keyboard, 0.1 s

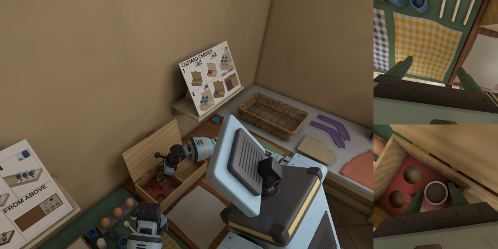R -143 1079 818, -47 88 -2, -5 0 100, 62. L -130 992 435, 0 100 0, 67 0 75, 110. Base. Camera 1141, 0 65 76, 100 0 0

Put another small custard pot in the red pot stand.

R> d1 r5
